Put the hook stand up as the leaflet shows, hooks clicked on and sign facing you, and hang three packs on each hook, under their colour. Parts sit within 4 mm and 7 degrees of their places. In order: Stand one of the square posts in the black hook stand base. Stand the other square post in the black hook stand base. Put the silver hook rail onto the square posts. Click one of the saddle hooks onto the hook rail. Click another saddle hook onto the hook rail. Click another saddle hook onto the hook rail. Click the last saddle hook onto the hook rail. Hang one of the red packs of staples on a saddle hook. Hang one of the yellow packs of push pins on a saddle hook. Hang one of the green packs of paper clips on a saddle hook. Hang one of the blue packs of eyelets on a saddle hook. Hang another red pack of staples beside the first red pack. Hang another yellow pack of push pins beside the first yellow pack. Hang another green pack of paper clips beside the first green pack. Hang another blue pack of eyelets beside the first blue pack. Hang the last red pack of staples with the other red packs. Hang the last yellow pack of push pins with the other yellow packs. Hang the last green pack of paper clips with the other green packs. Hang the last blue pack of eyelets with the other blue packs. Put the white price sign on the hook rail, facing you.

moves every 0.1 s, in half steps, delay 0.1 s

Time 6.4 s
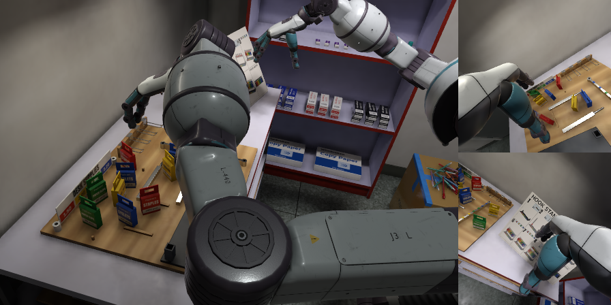C536 R554621556499600501404499526119t521486652i530630654m506630655e682617548 L469620436500600500597500474119t522514652i530370654m506370654e509585315

hold
hold
hold
hold
hold
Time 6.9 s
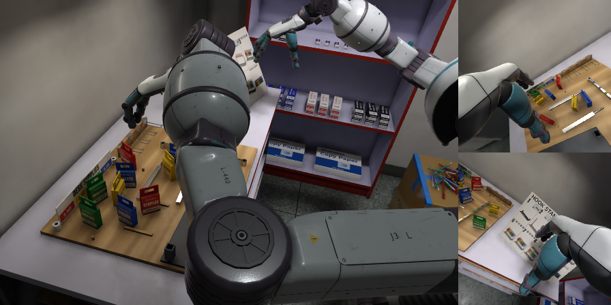C536 R554621556499600501404499526119t521486652i530630654m506630655e682617548 L469620436500600500597500474119t522514652i530370654m506370654e509585315

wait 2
Li498500500m500512500
Li496500500m500541491
Li493500499m501566465
Li494500499m502558445
Li497500500m500532455
Li497499499m501510474
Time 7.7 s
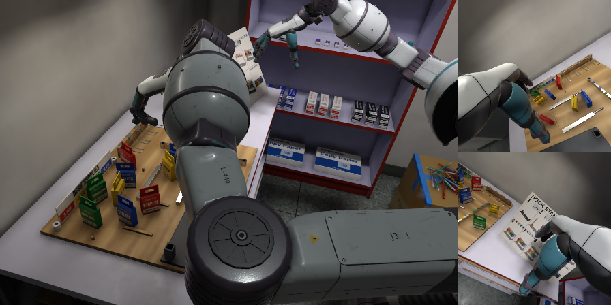C536 R554621556499600501404499526119t521486652i530630654m506630655e682617548 L469620436500600500597500474090t522514652i525372653m507436621e509585315

Lm501502490
Li499500500m501501494
hold
Rm500499500
Ri497500500m500482500
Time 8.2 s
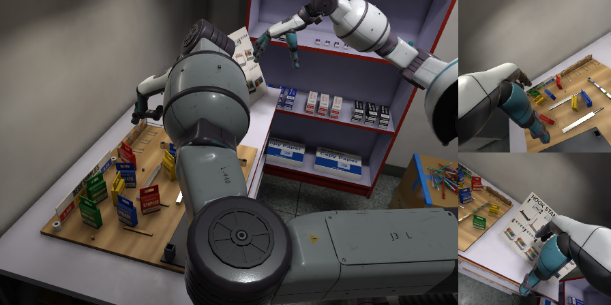C536 R554621556499600501404499526119t521486652i530630654m506630655e682617548 L469620436500600500597500474086t522514652i522370653m509446593e509585315

Ri494500500m500450485
Ri493500499m502433457
Rm503447443
Ri497501500m503475456
hold
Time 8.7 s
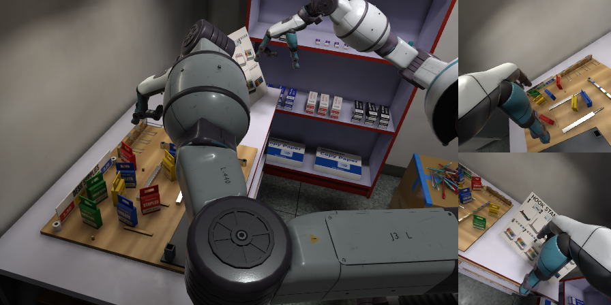C536 R554621556499600501404499526088t521486652i523629653m507561615e682617548 L469620436500600500597500474085t522514652i522371653m509446593e509585315

Rm500499493
hold
R500498500t500503501i500498501m500500499 L500498500t500497501i500503501
R500496500t500507501i500495501 L500496500t500493502i500506502
R500494500t500510501i500491501 L500494500t500490501i500509501
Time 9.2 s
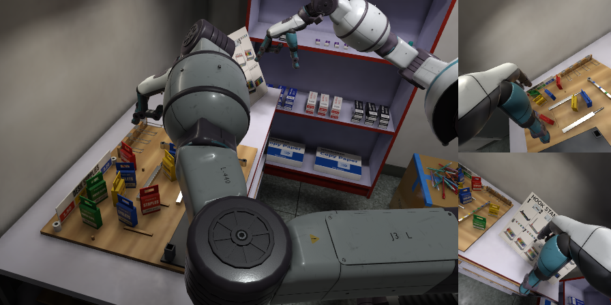C536 R554621556499600501404499526083t522488652i522627654m509555593e682617548 L469620436500600500597500474083t522512652i522372653m509446593e509585315

Rt500510501i500490501 Lt500489501i500510501
Rt500510500i500490500 Lt500490500i500510500
Rt500510500i500490500 Lt500490500i500510500
Rt500511500i500490500 Lt500490500i500510500
Rt500510500i500490500 Lt500490500i500511500
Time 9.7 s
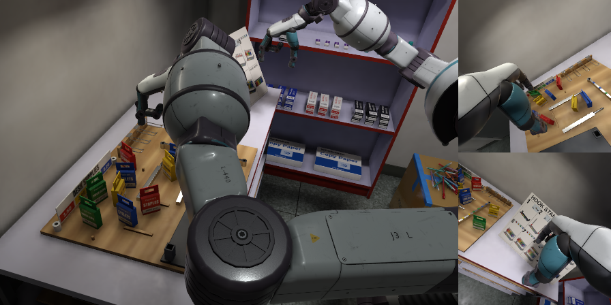C536 R554620556499600501404499526058t522504653i522611655m509555593e682617548 L469619436500600500597500474058t522496654i522389655m509446593e509585315

Rt500511500i500489500 Lt500490500i500511500
Rt500510500i500489500 Lt500491500i500511500
R498502498t500509500i500489500 Lt500491500i500511500
R495502497500498500500t499509500i500489500 Lt499491500i500511500
R495502493t500509500i501489500 Lt500491500i501511500
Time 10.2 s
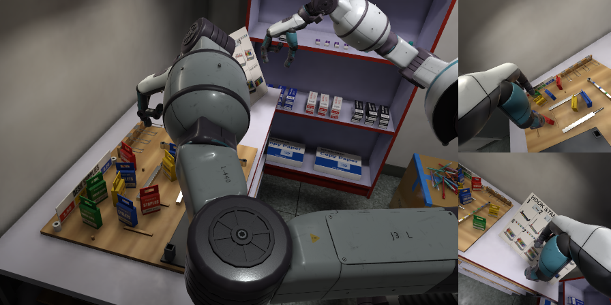C536 R554620555499600501404499526037t522518653i522596655m509555593e682617548 L469619436500600500597500474037t522483654i522404655m509446593e509585315

R492502491498496500500t500509500i500495500e492508499 Lt500491500i501506500
R490504490498496500500t500509500i500495500 Lt500490500i501506500
R488506490498496500500t500503499i500495499m500500499 Lt500496499i500507499
R488508488498494500500t500499500i500499500m499500500e492504501 Li500501500
R487506486496492501500t500501500i500499500m500500501e488510500 Lt500498500i499500500
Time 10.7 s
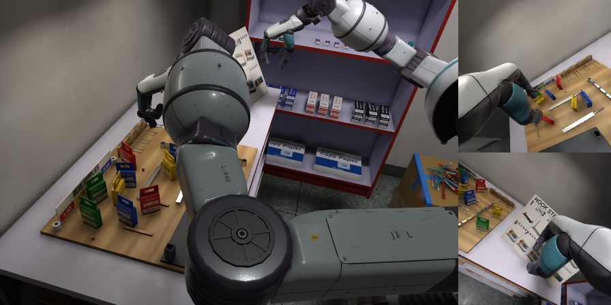C536 R552621553500600500403500524019t521530653i523585655m509554593e680616548 L469619436500600500597500474018t521470654i523417655m509446593e509585315

R485506482496492501500t501505499i501496499m500499500e486510501 Lt500494499i500505499m500500499
R482506481498492502500t500501500i500501500m501500500e486506501 Lt500501500i500499500m499500500
R480510479498492502500t500502500i500500501m500501500e486506501 Lt500499500i500499500
R480508477496492501500t500507499i500494499m500500498e482508501 Lm500500501
R477508476496490501500t500499500i500501500m500500499e482502503
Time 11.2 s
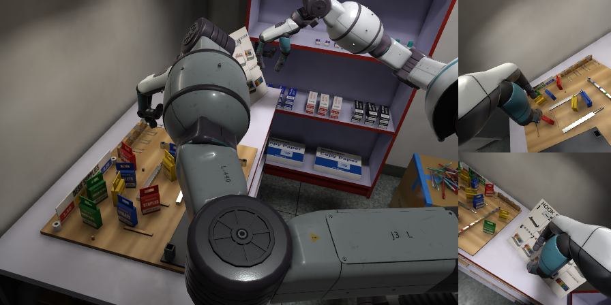C536 R548623549499600498401499517017t522532653i523584655m509554593e677618548 L469619436500600500597500474016t521468653i523418654m508446593e509585315

R477508474496490503500t500499500i500501500m500500501e480506502
R475508472496488503500e480506502
R474506470496488503500e478506502
R472508468496488501500e476504502
R472508467496488503500e476504502
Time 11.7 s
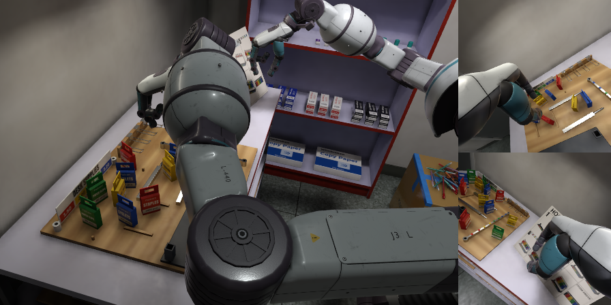C536 R541625541498600494400499507016t521533653i523583655m509554593e672619549 L469619436500600500597500474015t522467653i523417655m509446593e509585315

R471506465494486503500e476502502
R471506465496486503500e474502503
R471504465496486503500e474498503
R471506461496486503500e474498503
R470504459496484503500e472496503
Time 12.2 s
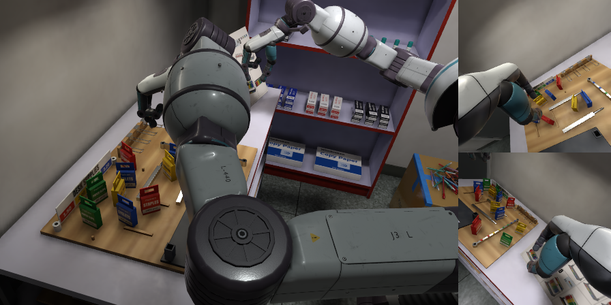C536 R534627532498600491400498495016t521533653i523583655m509555593e665619550 L469619436500600500597500474015t522467653i523417655m509446593e509585315

R468504457496484503500e466498502
R470504457496484503500e468496502
R470502459496486503500e470492503
R472500458496486503500e470488503
R472500458496484503500e470486503
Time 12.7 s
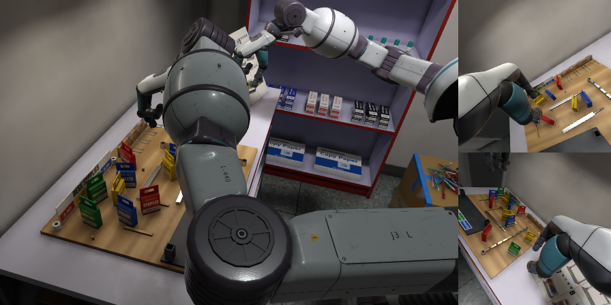C536 R526628521498599489402496481016t521533653i523583655m509555593e657617551 L469619436500600500597500474015t522467653i523417655m509446593e509585315

R472500458498484502500e470484503
R474500458498484502500e470482503
R474500456498486502500e470482503
R476498458498486502500e472480503
R476498460498486502500e472480503
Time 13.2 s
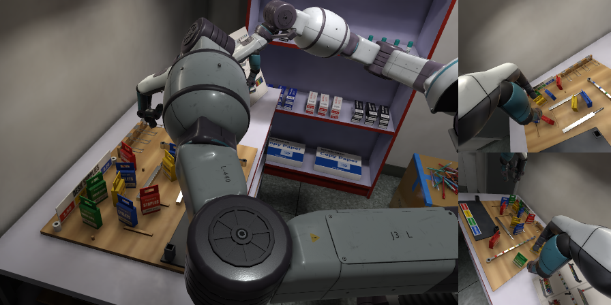C536 R520628511498599487405494468016t521533653i523583655m509555593e649614552 L469619436500600500597500474015t522467653i523417655m509446593e509585315

R479496461500486502500e472476503
R479498465500486502500e470476501
R481496465500486502500e476474502
R482498469500486502500e476472502
R484498468500488500500e476470502
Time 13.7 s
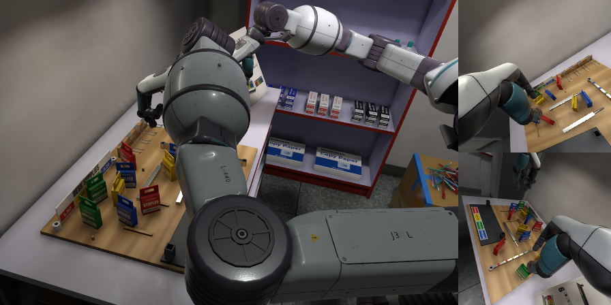C536 R514627501499599488410494457016t521533653i523583655m509555593e642608552 L469619436500600500597500474015t522467653i523417655m509446593e509585315

R485496472500490500500e478468502
R485496474502490502500e482472501
R488496476502490502500e484472501
R488498478502490502500e480468500
R488496480502490500500e484468501
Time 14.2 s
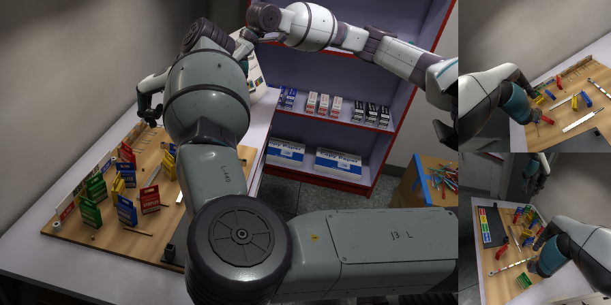C536 R511627494500599489415494448016t521533653i523583655m509555593e636601552 L469619436500600500597500474015t522467653i523417655m509446593e509585315

R489496484502490500500e484464501
R491496485502492502500e488466500
R492496491502494502500e490468500
R494496491502494502500e492468499
R495496495504494499500e492468499
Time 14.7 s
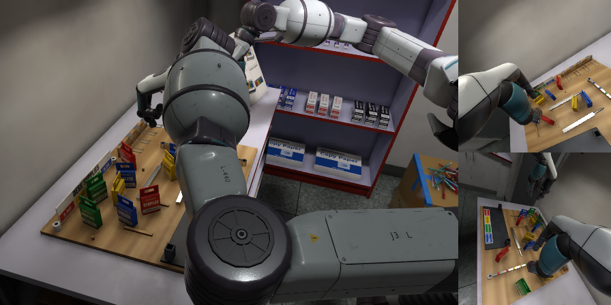C536 R508626491500600492419495442016t521533653i523583655m509555593e632592552 L469619436500600500597500474015t522467653i523417655m509446593e509585315

R495496495504494499500e489468498
R495498497e494470499
R496498499502496502500e496470499
R496496501502496502500e493470497
R496494503504496501500e498468498
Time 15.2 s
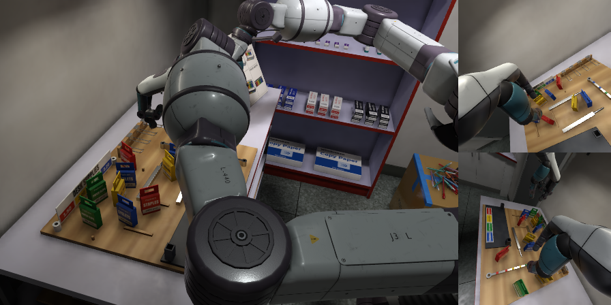C536 R507625490500600494421497438016t521533653i523583655m509555593e630584552 L469619436500600500597500474015t522467653i523417655m509446593e509585315

R498498502e498472498
R499500504504498499500e498476498
R497494507e498476498
R497494507502498500500e498476498
R501500506502498500500e500480498 Le500498500
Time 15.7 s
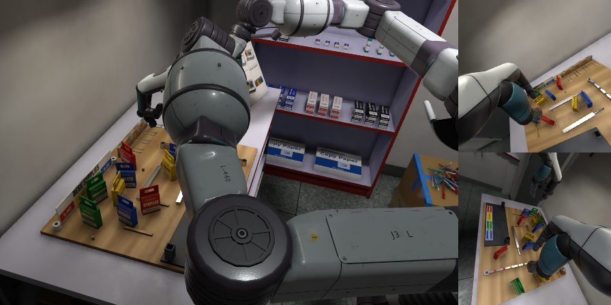C536 R507624491500600497423498437016t521533653i523583655m509555593e630577552 L469619436500600500597500474015t522467653i523417655m509446593e509584315

R499496506e502480498
R501498506502500500500e500484498
R499496506502500500500e500486498
R499496506e500486498
R501500506502500502500e504488499
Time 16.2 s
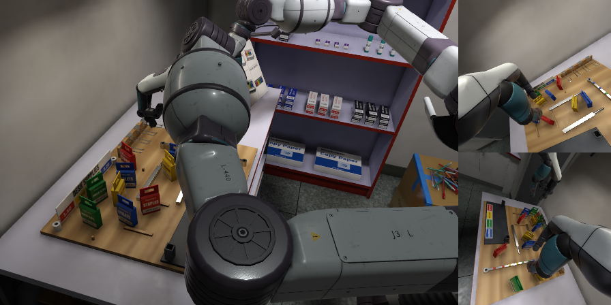C536 R506624493500600498423499436016t521533653i523583655m509555593e630573551 L469619436500600500597500474015t522467653i523417655m509446593e509584315

R499496504502500502500e504488499
R501498504e500488498
R501500504e498494498
Re502494500
hold
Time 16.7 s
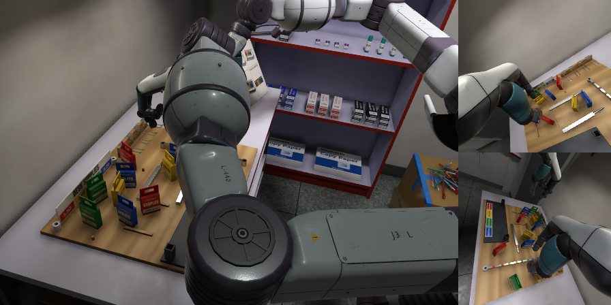C536 R506623494500600500423500436016t521533653i523583655m509555593e630570551 L469619436500600500597500474015t522467653i523417655m509446593e509584315

hold
hold
L500500502
L503500506
L511502514e499486506
L521506525500498500500e499466516
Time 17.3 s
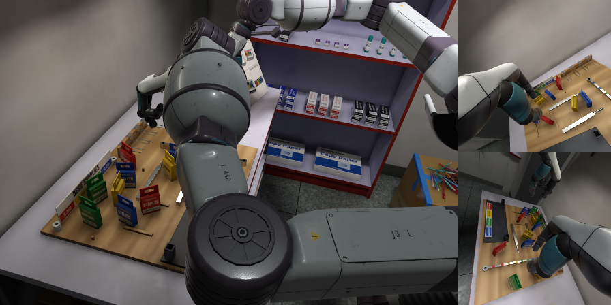C536 R506623494500600500423500436016t521533653i523583655m509555593e630570551 L469619436500600500597500474015t522467653i523417655m509446593e509584316

L528508533500496498500e500452520
L533508539502496498500e501442528
L535514536502494498500e504432532
L534516532500492498500e506418531
R500500500 L531518523500490498500e512416532
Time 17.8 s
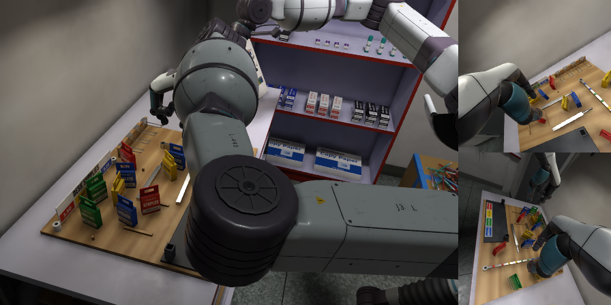C536 R507623494500600500423500436016t521533653i523583655m509555593e630570551 L475621443501600501597499477015t522467653i523417655m509446593e509572321

L523516514500488500500e514420534
L518516507498486500500e516428530
L510512500498488500500e516434523
L506512497500490500500e515446518
L501508494500492500500e510466512
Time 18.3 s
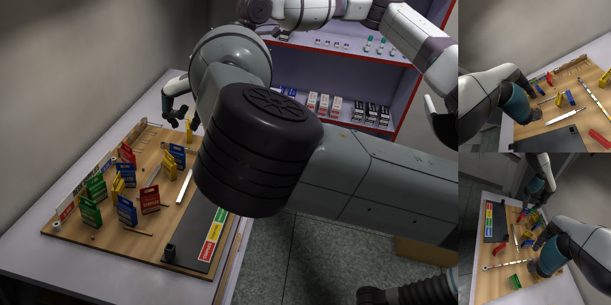C536 R507623494500600500423500436016t521533653i523583655m509555593e630570551 L481626447501600500599499487015t522467653i523417655m509446593e512553329

Le506482509
hold
hold
L500544502500498500500t500499500
L500586502e487542517
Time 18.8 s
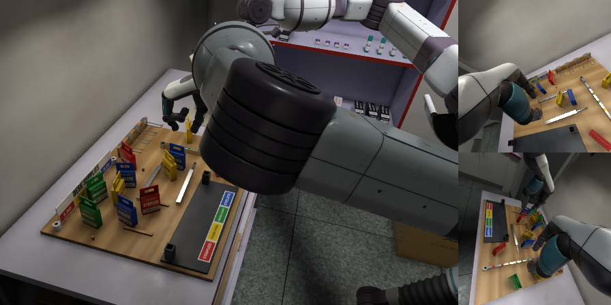C536 R506623494500600500423500436016t521533653i523583655m509555593e630570551 L481627446501600500600499491015t522467653i523417655m509446593e514548331

L498618502t500494499i500505499m500500498e484556521
L496608503t500499500i500501500m500500499e486550515
L500598500t500496499i500503499e488550512
L502576500t500502501i500498501m500500501
L502546500t500499500i500501500
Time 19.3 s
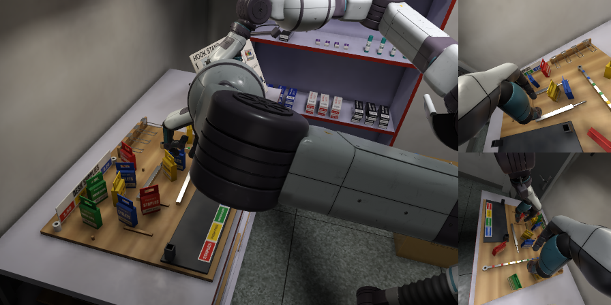C536 R506623494500600500423500436016t521533653i523583655m509555593e630570551 L481651447502600500600498492011t522464653i523419654m509446592e510560335

Lt500495499i500505499m500500498
Lt500501500i499500500m500500501
L500500500500498500500i500498501m500500501
hold
hold
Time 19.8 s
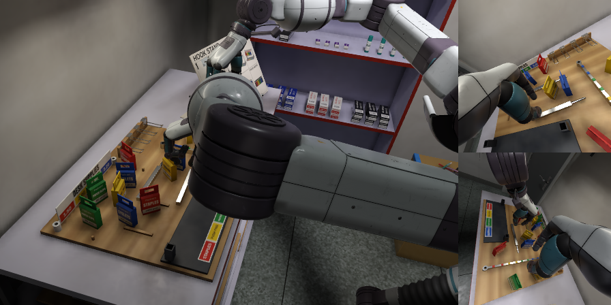C536 R507623494500600500423500436016t521533653i523583655m509555593e630571551 L481656447501600500600499492010t522463653i523420655m509446593e510563335

L500526502
Re500498500 L500552502e496528511
L500572502e494536513
L496570501e495538515
Re500496498 L500572498e496540511
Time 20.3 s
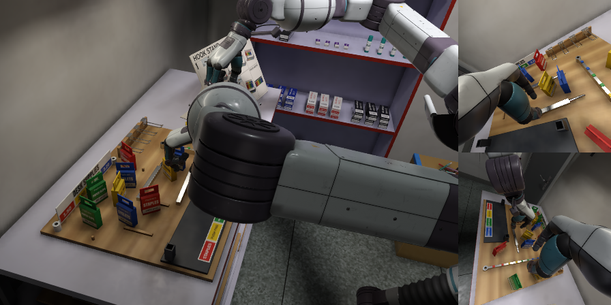C536 R507623494500600500423500436016t521533653i523583655m509555593e630570551 L482663447502600499600498493012t521465653i523418655m509446593e509568337

L500560500
L500542502
L504538497
L500518500
hold
